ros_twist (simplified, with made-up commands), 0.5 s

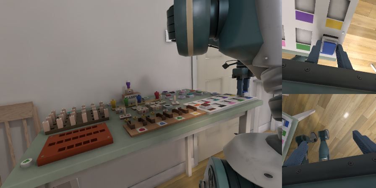R 384 -271 235, 0 0 -100, 0 -100 0, 110. L 436 -22 40, 1 1 -100, 71 -70 0, 36. Base. Camera -361 210 211, 91 37 -20, 36 -93 -10

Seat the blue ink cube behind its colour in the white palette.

right_twist: {linear: {x: 0.000, y: 0.000, z: 0.000}, angular: {x: 0.00, y: 0.00, z: 0.00}}
right_gripper: {position: 0.110}
left_twist: {linear: {x: 0.003, y: 0.000, z: -0.021}, angular: {x: 0.00, y: 0.01, z: 0.00}}
left_gripper: {position: 0.027}
cmd_vel: {linear: {x: 0.000, y: 0.000}, angular: {z: 0.000}}
